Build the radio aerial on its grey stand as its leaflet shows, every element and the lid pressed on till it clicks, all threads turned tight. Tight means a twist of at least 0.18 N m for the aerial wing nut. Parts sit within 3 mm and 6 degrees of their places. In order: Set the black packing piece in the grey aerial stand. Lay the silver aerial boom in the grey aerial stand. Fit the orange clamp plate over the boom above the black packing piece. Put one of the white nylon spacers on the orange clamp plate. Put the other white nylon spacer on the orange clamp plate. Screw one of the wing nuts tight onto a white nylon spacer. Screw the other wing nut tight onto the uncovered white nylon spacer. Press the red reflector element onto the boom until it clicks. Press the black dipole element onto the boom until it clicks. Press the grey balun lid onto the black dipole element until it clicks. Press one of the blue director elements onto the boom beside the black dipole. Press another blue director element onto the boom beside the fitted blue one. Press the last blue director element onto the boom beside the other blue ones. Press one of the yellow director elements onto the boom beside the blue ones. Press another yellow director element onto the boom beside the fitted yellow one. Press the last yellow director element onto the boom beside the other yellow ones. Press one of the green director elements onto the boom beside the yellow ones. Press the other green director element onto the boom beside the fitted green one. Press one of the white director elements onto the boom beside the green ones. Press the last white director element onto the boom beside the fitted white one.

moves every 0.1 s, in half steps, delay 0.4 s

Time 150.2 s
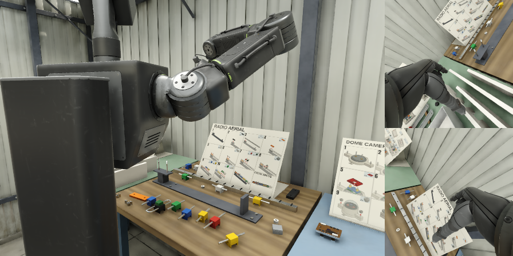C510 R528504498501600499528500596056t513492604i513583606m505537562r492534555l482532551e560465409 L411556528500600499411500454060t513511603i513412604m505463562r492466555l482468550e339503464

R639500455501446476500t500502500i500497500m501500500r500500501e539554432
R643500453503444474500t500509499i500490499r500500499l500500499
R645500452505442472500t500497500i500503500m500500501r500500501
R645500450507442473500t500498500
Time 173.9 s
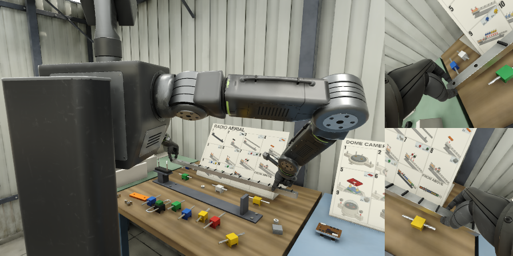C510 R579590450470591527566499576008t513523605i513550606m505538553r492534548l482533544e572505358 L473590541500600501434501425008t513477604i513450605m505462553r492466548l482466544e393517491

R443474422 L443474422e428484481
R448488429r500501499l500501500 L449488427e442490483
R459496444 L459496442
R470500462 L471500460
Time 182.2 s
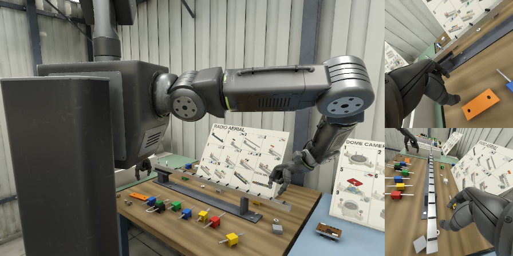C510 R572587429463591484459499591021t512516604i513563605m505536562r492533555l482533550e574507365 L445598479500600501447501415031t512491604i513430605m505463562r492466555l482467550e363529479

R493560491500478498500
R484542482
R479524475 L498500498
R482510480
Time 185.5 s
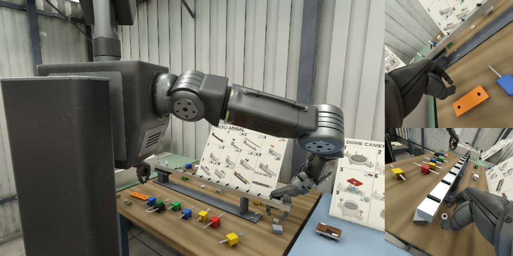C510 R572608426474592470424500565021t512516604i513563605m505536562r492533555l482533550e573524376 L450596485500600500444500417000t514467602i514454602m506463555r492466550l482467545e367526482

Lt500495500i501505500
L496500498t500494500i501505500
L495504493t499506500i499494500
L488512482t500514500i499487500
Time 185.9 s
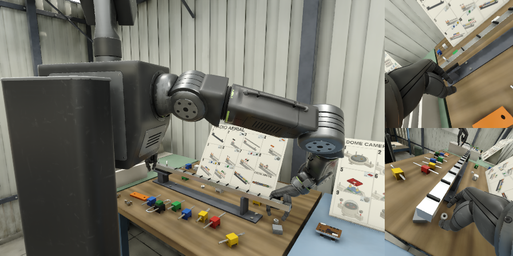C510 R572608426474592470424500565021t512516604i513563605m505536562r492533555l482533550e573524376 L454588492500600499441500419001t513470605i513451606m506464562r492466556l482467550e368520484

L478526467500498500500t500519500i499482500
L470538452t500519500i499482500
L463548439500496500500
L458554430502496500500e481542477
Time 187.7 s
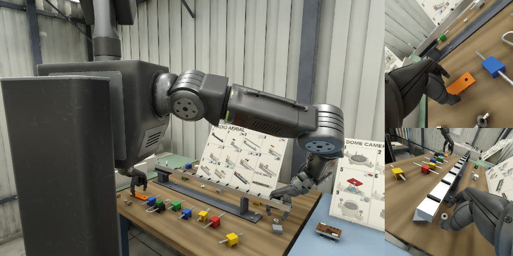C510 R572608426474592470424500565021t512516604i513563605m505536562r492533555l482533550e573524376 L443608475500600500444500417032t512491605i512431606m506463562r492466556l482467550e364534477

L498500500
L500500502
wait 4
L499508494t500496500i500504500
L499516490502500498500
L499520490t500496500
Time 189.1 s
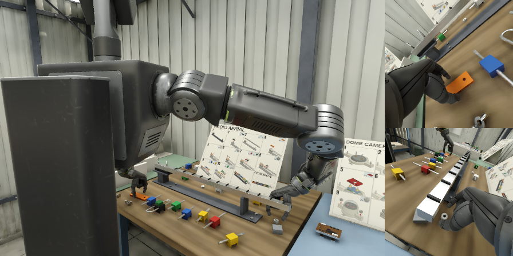C510 R572608426474592470424500565021t512516604i513563605m505536562r492533555l482533550e573524376 L444611474501600500444501417026t513488605i512434606m506463562r492466556l482467550e365536477

Lt500494499i501508499
Lt500497499i500503499
Lt500492499i501507499m500500499r500500499
Lt501488497i502510497m500500497r500500497l500500498
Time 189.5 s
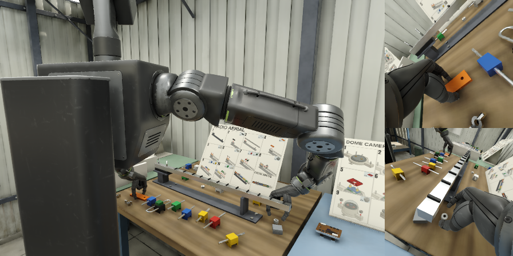C510 R572608426474592470424500565021t512516604i513563605m505536562r492533555l482533550e573524376 L444611474501600501444501417019t513484605i512442606m506463562r492466556l482467550e365536476

Lt501485497i502513496
L498498500m500500497
L500484502i502514496m500500497r500500498l501500498
L505464511500502500500i502513496r500500498
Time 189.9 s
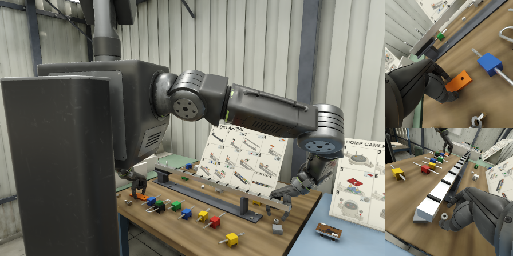C510 R572608426474592470424500565021t512516604i513563605m505536562r492533555l482533550e573524376 L444612474501600501444501417017t512483605i512444606m506463562r492466555l482467550e365536476

L514444530m500500497r500500498l501500498e501462520
L526428550500506500500e509448527
L537416571500506500500m500500497r500500498l500500498e516436534
L544406584500508500500e518430532
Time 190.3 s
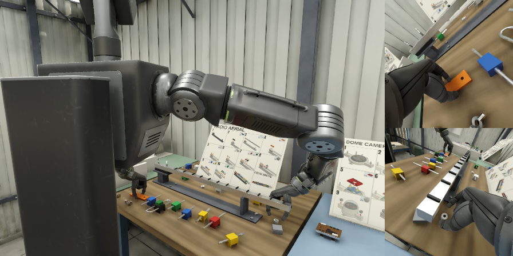C510 R572608426474592470424500565021t512516604i513563605m505536562r492533555l482533550e573524376 L444610474501600500444501417016t513482604i513445605m506463558r492466552l482467547e364535477

L549400593500508500500e522424533
L549396593500510498500m500499498r500499498l500499498e527424528
L549398593500510498500e527424526
L547402589502508498500e528430522
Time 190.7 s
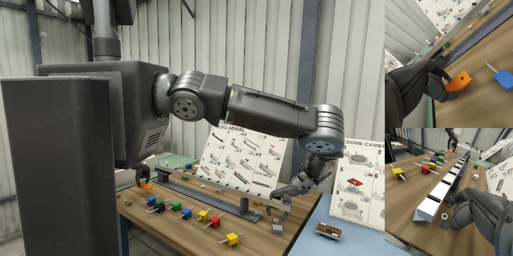C510 R572608426474592470424500565021t512516604i513563605m505536562r492533555l482533550e573524376 L449598483500600500442501419016t513482605i513445605m506463555r492467550l483467545e366525482

L541416578502506498500
L534432565502506498500r499499499l500499500
L521464543
L511492526
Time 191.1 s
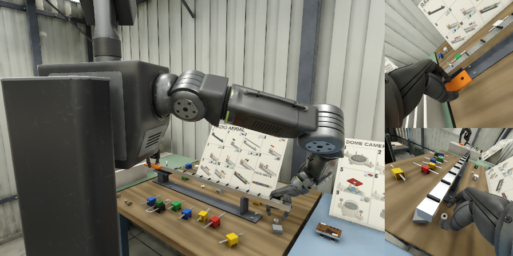C510 R572608426474592470424500565021t512516604i513563605m505536562r492533555l482533550e573524376 L458581500501600500437501422016t513482605i513445605m506462553r492466548l482466543e371512487

L503506510
L500508502
L498502498500500500500
hold
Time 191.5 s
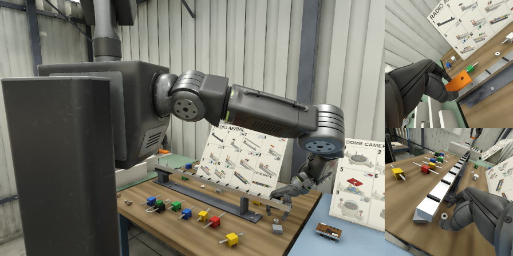C510 R572608426474592470424500565021t512516604i513563605m505536562r492533555l482533550e573524376 L464571510501600501435501424016t513482605i513445605m506462552r491465547l482465543e375507488

hold
hold
hold
L498510500
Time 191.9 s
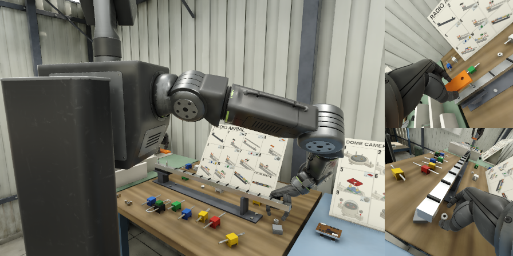C510 R572608426474592470424500565021t512516604i513563605m505536562r492533555l482533550e573524376 L465572511501600501434501425016t513482605i513445605m506462552r491465547l482465543e375508488

L498522500498500502500
L498532500
L498534500498500502500
L498532500
L498528500
L498524498498500500500
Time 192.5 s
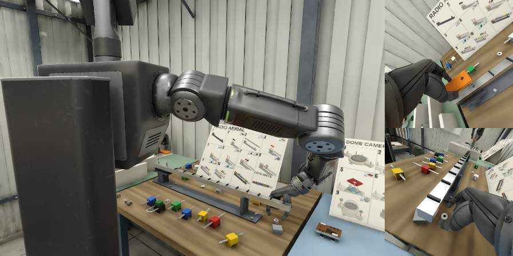C510 R572608426474592470424500565021t512516604i513563605m505536562r492533555l482533550e573524376 L465574511501600500434500424016t513482605i513445605m506462552r491465547l482465543e376509489

L498518498t502486497r500499499
L498514498
L498510500e510498503
Le508496503
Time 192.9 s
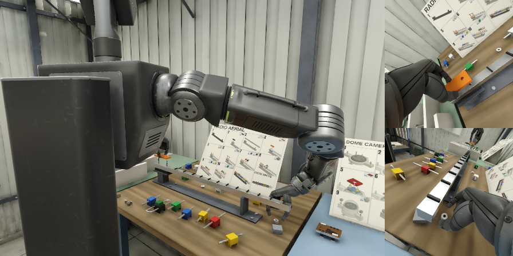C510 R572608426474592470424500565021t512516604i513563605m505536562r492533555l482533550e573524376 L465580512500600499434499424016t513482605i513445605m506462552r491465547l482465543e377512489

hold
hold
hold
hold
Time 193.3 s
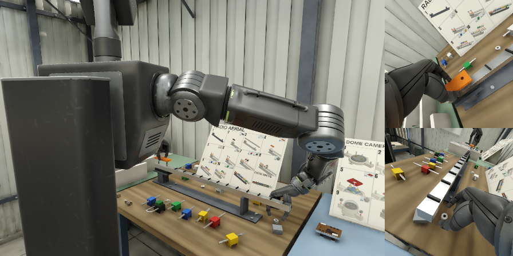C510 R572608426474592470424500565021t512516604i513563605m505536562r492533555l482533550e573524376 L465582512500600499434499424016t513482605i513445605m506462552r491464547l482465543e378513489

L496514498
L498530498
L498534498
L498528498
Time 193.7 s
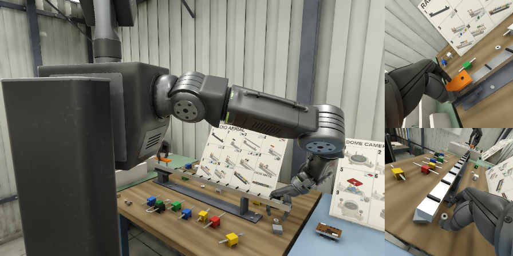C510 R572608426474592470424500565021t512516604i513563605m505536562r492533555l482533550e573524376 L465583512500600499434499424016t513482605i513445605m506462552r491464547l482465543e378513489

hold
hold
L498500498
hold
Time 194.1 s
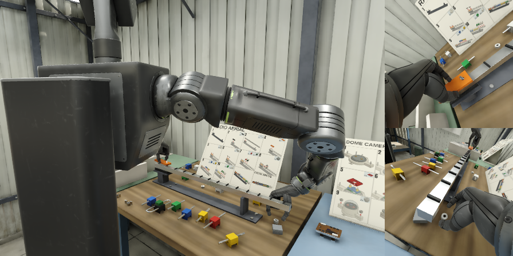C510 R572608426474592470424500565021t512516604i513563605m505536562r492533555l482533550e573524376 L465587512500600499434499425016t513482605i513445605m506462552r491464547l482465543e379516489

hold
R498506500t500504500i500495500 Lt501493499i501506499
R498514500 Lt500499500i500500501
R498520500t500504500 Lt500501500i500499500
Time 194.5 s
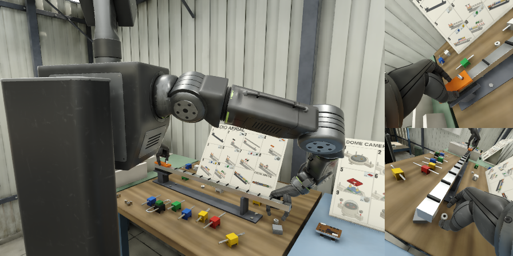C510 R572608426474592470424500565021t512516604i513563605m505536562r492533555l482533550e573524376 L465588512500600499434499424016t513482605i513445605m506462552r491464547l482465543e379516489

R498518498t500504500i500495500 L498498500t500502500i500499499
R496512498 Lt500502500i500499499
R496504500500500500500t500504500i500496500 L496494500t500503500i500498500
Rt500504500i500495500 L496478498t500504500i500493500m500501504r500501503l500501502
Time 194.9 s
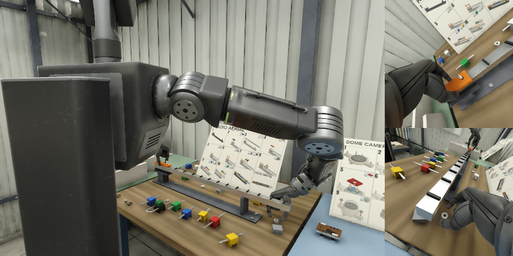C510 R572610427474592470424500565016t512520604i513559605m506536562r492533555l482533550e573526377 L465588511500600499434499425018t513483605i512443606m506462552r491464547l482465543e379516489

Ri500495500 L496462498t500502500m500501505
R498500498t500504500i500495500 L498450498t500500499m500500506r500501506l501502505
Rt500504500i501495500 L498452500t500499500m500500505r500501504l500501503
Rt500505500i501495500 L498466500m499500505r500500503l500500503
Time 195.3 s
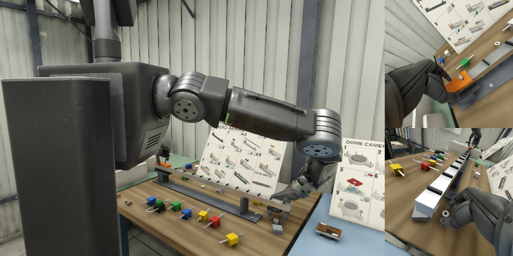C510 R572612427474592469424500565010t513523604i513554605m506536562r492533555l482533550e573527378 L465587512500600499434499425022t513486605i512440605m506463553r492464547l482465543e378516489

Rt500503499i501497499 L496482500r500500502l500500501
Rt500504498i500496498m500500499r500501498l500500499 Ll500500501
Rm500500498l500500498 Lm500500501r500500502l500500501
Rt500506499i500495499
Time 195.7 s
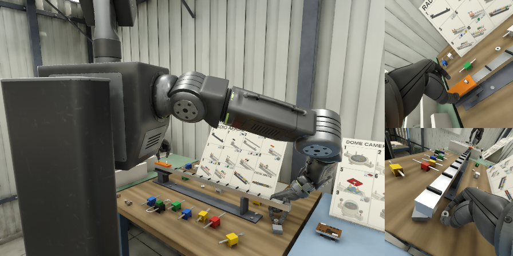C510 R572612427474592469424500565006t513525605i513550606m506536562r492533555l482533550e573527378 L465580512500600499434499425024t513487604i512436605m506463560r492466553l482467548e377512489

R498496500m500500498r500500498l501501498 L494498497
R501482504 L479494493500504500500r500501501
R504466513 L457486489502510500500e461484487
R494452530 L430476483502518500500e431470475
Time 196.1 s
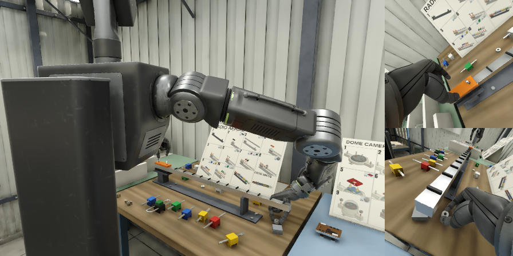C510 R572612427474592469424500565006t513525604i513549605m506536560r492534553l482533548e573527378 L465579512500600499434499424024t513486605i513435605m505463562r492466555l482466549e377512489

R478444548 L404468476500526500500l501501501
R448434560 L381462471500532500500
R421422569 L365456467500536500500
R403412570 L357454464500538498500
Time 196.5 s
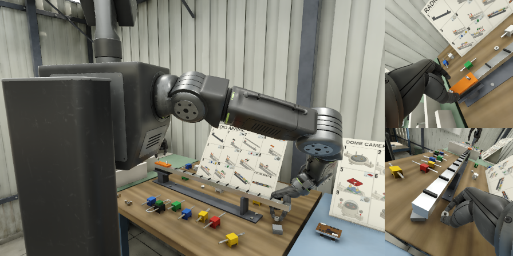C510 R573607429474592469424500565005t513526605i513550606m506536559r492534552l482534547e573525377 L459577510499600499431499428024t513486605i513435605m505463562r492466556l482466549e371509487

R392408573 L362454463500538498500
R392406573 L377460469498534498500
R390408575 L399466473498528500500
R390414577 L426474481498522500500
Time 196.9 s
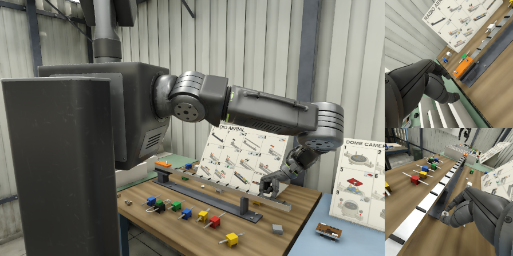C510 R562595440474592469424501565005t513526605i513550606m506536559r492534552l482534547e574521378 L437570505500600500418500443024t513486605i513435605m505463562r492467556l482467550e349504474

R387422581 L447482485500514500500
R383438584e490518579 L471490492500508500500
R376456587
R372474589 L496498498
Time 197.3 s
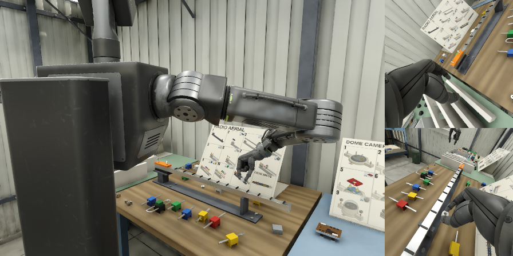C510 R543579453475592469424501565005t513526605i513550606m506536559r492534552l482534547e575521382 L419564501501600500409501458024t513486605i513435605m505463562r492467556l482467550e334504456

R370490591
R368496590
R368500590
R368500590
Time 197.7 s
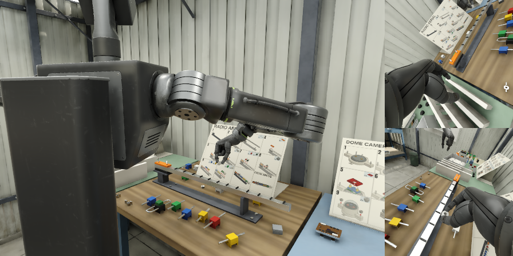C510 R522571469474592469424501565005t513526605i513550606m506536559r492534552l482534547e572525398 L415563500501600500408501462024t513486605i513435605m505463562r492467556l482467550e332504453

R370502591
R372500589
R376502585
R390504577
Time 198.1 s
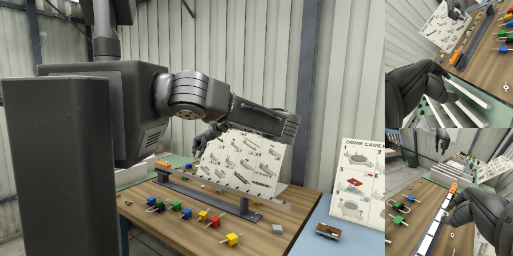C510 R500570485474591469424501565005t513526605i513550606m506536559r492534552l482534547e563530419 L415563500501600500408501462024t513486605i513435605m505463562r492467556l482467550e332504453

R407510563
R438516543 L500498496
R465522524
R489520509
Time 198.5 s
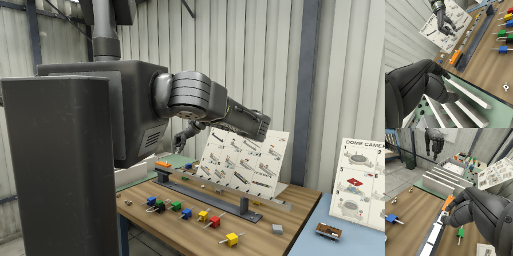C510 R478570501474591469424501565005t513526605i513550606m506536559r492534552l482534547e547532437 L415563500501600500408501462024t513486605i513435605m505463562r492467556l482467550e332504453

hold
hold
hold
hold
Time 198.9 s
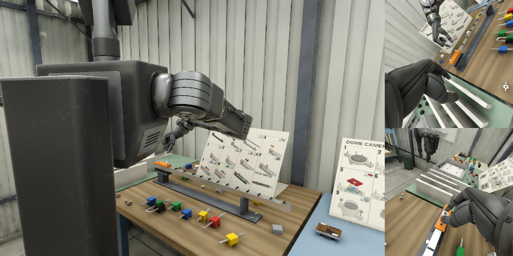C510 R469573507474591469424501565005t513526605i513550606m506536559r492534552l482534547e539533443 L415563500501600500408501462024t513486605i513435605m505463562r492467556l482467550e331504452

hold
hold
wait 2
R502500496t502505499m500500499 L502498496
R504500497 L504498497
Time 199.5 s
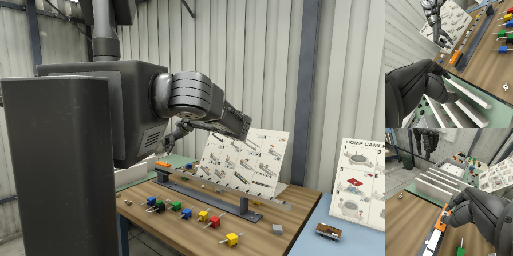C510 R470574507474592469424500565005t513526605i513550606m506536559r492534552l482534547e539533443 L415563500501600500408501462024t513486605i513435605m505463562r492467556l482467550e331504452

hold
R504498497
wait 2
Rt499505499 L500498496
R502502498
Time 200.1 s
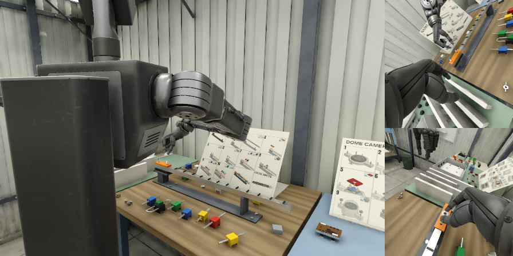C510 R470574507474592469424500565005t514526605i513549606m506536559r492534552l482534547e539533443 L415563500501600500408501462024t513486605i513435605m505463562r492467556l482467550e332504453

R502514498502500500500
R502526498
R502534498504500500500
R502534498
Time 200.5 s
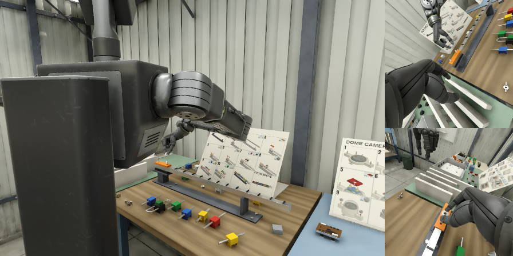C510 R470574507474592469424500565005t514526605i513549606m506536559r492534552l482534547e539533443 L415563500501600500408501462024t513486605i513435605m505463562r492467556l482467550e332504453

R502528498
R500520498
R500514498
R500510496
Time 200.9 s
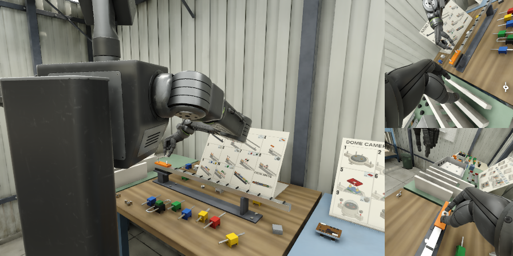C510 R470578507474592471424499565005t513526605i513549606m506536559r492534552l482534547e538536442 L415563500501600500408501462024t513486605i513435605m505463562r492467556l482467550e331504453

hold
hold
hold
R502508498
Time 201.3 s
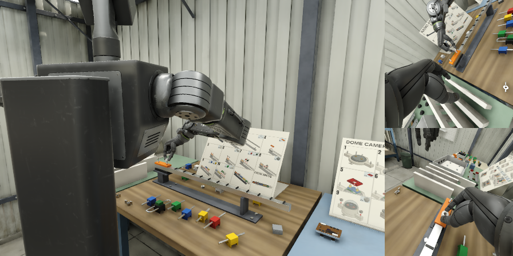C510 R470582507474592471424499565005t513526605i513549606m506536559r492534552l482534547e538537442 L415563500501600500408501462024t513486605i513435605m505463562r492467556l482467550e331504453

R502518498
R500522498
R500518498
hold
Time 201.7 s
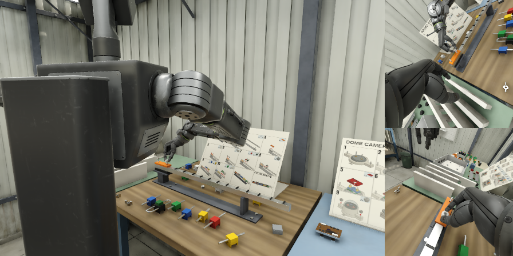C510 R470583507474592471424499565005t513526605i513549606m506536559r492534552l482534547e537537442 L415563500501600500408501462024t513486605i513435605m505463562r492467556l482467550e331504453

R502504496
R502500496
hold
hold
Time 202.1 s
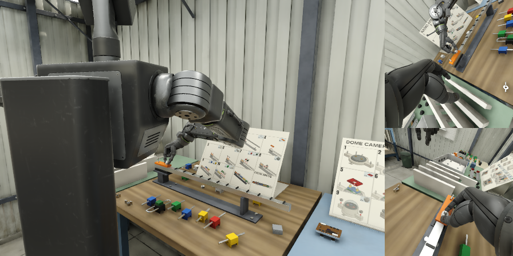C510 R470586507474592471424499565005t513526605i513549606m506536559r492534552l482534547e536539442 L415563500501600500408501462024t513486605i513435605m505463562r492467556l482467550e331504453

Rt500502499i500497499 Lt500497500i500502500
Rt499500500i500499500 Lt500496500i500504500m500500498r500499498l500500499
Rt500499500i500501500 Lt500498500i500502500m501500500r500500499l500499500
Rt500498500i500502500 Lm500500501l500500501
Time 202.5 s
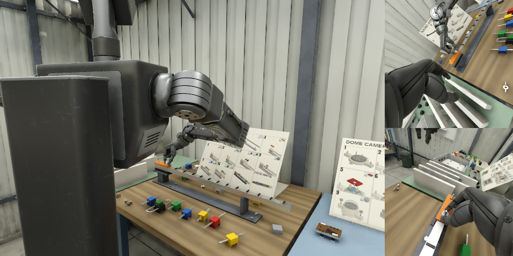C510 R470587507474592471424499565005t513526605i513550606m506536559r492534552l482534547e536539442 L415563500501600500408501462024t513486605i513435605m505463562r492467556l482467550e331504453

Rt500497500i500503500 Lm500500501r500500501l500500501
Rt500496500i500503500
Rt499492500i499509499m500500502r500500501l500500501
Rt499496500i499509499r500500502
Rt500499500i499509499l500499502
